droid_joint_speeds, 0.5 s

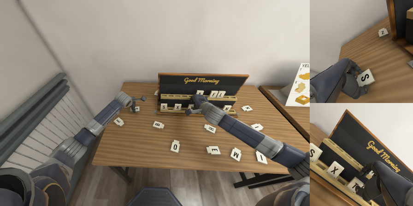R joints 60 65 -99 99 11 -45 63, 600 -217 897, 41 0 -91, 91 7 41, 37, tips 16 28 123, 22 79 125, 4 80 125, -10 40 66, -21 39 60. L joints 32 49 -66 74 22 -66 44, 626 172 814, 1 -7 -100, -99 -16 0, 22, tips 15 -22 124, 15 -73 125, 6 -44 69, -10 -40 61, -21 -39 56. Torso joints 556. Base. Camera 114 3 1418, 69 3 -72, 4 -100 0

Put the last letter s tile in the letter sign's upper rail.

[-0.22, 0.11, 0.29, 0.11, 0.59, -0.61, 0.20, 0.57, 0.001, -0.005, 0.001, 0.001, -0.002, 0.000, 0.001, -0.007, 0.000, 0.000, 0.000, 0.000, 0.000, 0.000, 0.000, 0.00, 0.04, 0.04, 0.16, 0.02, -0.17, 0.03, 0.93, 0.000, 0.000, 0.000, 0.000, 0.000, 0.000, 0.000, 0.000, -0.009, 0.000, -0.002, -0.006, -0.002, -0.002, -0.007, 0.000, 0.000, 0.000, 0.000]
